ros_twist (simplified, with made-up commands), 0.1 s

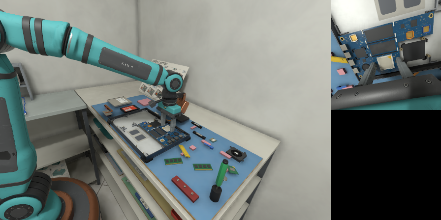R 656 -69 47, 0 0 -100, -19 98 0, 56. Camera 328 -593 431, 46 78 -43, 87 -49 5

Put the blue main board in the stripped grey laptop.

twist: {linear: {x: 0.000, y: -0.002, z: -0.020}, angular: {x: 0.00, y: 0.00, z: 0.00}}
gripper: {position: 0.046}
